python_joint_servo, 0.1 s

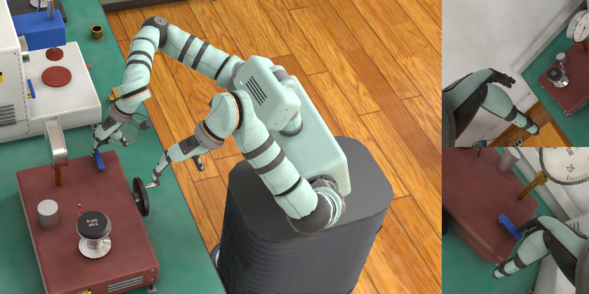R joints 107 74 -67 114 -131 99 -146, 564 -177 120, -14 0 -99, 99 3 -14, 56, tips 13 -6 104, 13 89 104, 6 37 62. L joints 160 68 -83 71 150 -132 87, 520 211 466, 0 0 -100, -100 0 0, 81, tips 13 10 103, 18 -89 104, 3 -89 105. Torso joints 101. Camera 910 1103 1685, -31 -58 -75, -93 36 10
right.servo_j([1.871, 1.289, -1.172, 1.988, -2.289, 1.723, -2.542])
right.gripper.move(0.056)
right.move_thumb(0.013, -0.006, 0.104)
right.move_index(0.013, 0.089, 0.104)
right.move_middle(0.006, 0.037, 0.062)
left.servo_j([2.797, 1.183, -1.454, 1.247, 2.612, -2.300, 1.517])
left.gripper.move(0.081)
left.move_thumb(0.013, 0.010, 0.103)
left.move_index(0.018, -0.089, 0.104)
left.move_middle(0.003, -0.089, 0.105)
torso.move(0.101)

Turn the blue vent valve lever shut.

right.servo_j([1.911, 1.283, -1.170, 1.956, -2.266, 1.753, -2.581])
right.gripper.move(0.057)
right.move_thumb(0.013, -0.010, 0.104)
right.move_index(0.013, 0.082, 0.107)
left.servo_j([2.797, 1.184, -1.454, 1.248, 2.613, -2.300, 1.517])
